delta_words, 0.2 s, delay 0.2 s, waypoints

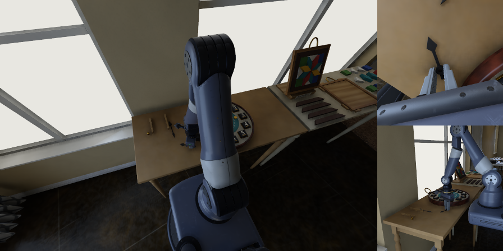R 17 718 381, 0 100 0, 18 0 98, 18. Base. Camera 734, 0 81 58, 100 0 0

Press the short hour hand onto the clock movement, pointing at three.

R up 20 close 17 B500500500
